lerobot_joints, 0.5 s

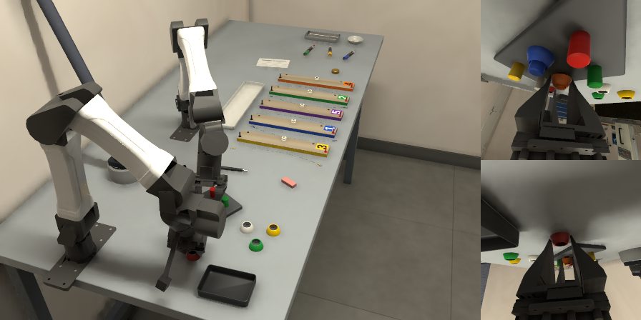R joints 4 4 127 52 56 -96, 311 -223 14, -9 55 -83, -99 -16 0, 33. L joints 56 26 98 26 78 -14, 293 -95 28, 10 -53 -84, 96 27 -5, 34. Camera 698 -885 809, -30 76 -58, 94 35 -3
{"right_j1.pos": 4.3, "right_j2.pos": 4.3, "right_j3.pos": 126.6, "right_j4.pos": 52.3, "right_j5.pos": 56.4, "right_j6.pos": -95.6, "right_grip.pos": 44, "left_j1.pos": 56.3, "left_j2.pos": 25.6, "left_j3.pos": 97.6, "left_j4.pos": 26.4, "left_j5.pos": 77.9, "left_j6.pos": -13.8, "left_grip.pos": 45}

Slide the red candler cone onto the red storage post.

{"right_j1.pos": 4.3, "right_j2.pos": 4.3, "right_j3.pos": 126.6, "right_j4.pos": 52.3, "right_j5.pos": 56.4, "right_j6.pos": -95.6, "right_grip.pos": 40, "left_j1.pos": 56.3, "left_j2.pos": 25.6, "left_j3.pos": 97.8, "left_j4.pos": 26.1, "left_j5.pos": 77.9, "left_j6.pos": -13.7, "left_grip.pos": 69}
